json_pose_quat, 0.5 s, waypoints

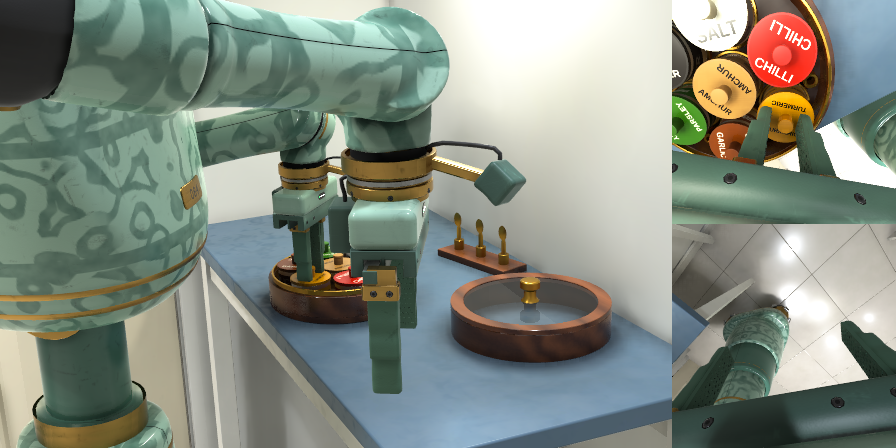R 386 -278 224, 0 0 -100, 0 -100 0, 110. L 194 340 64, 0 1 -100, -27 -96 -1, 26. Base. Camera 478 -1023 550, -17 94 -29, 99 16 -5
{"right": {"position": [0.386, -0.278, 0.224], "rotation": [0.000, -1.000, 0.000, 0.000], "gripper": 0.110}, "left": {"position": [0.194, 0.340, 0.064], "rotation": [0.003, -0.991, 0.136, 0.000], "gripper": 0.026}, "base": [0.000, 0.000, 0.000]}

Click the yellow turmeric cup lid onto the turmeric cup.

{"right": {"position": [0.386, -0.277, 0.224]}, "left": {"position": [0.206, 0.347, 0.088], "rotation": [0.004, -0.994, 0.109, -0.004], "gripper": 0.029}}
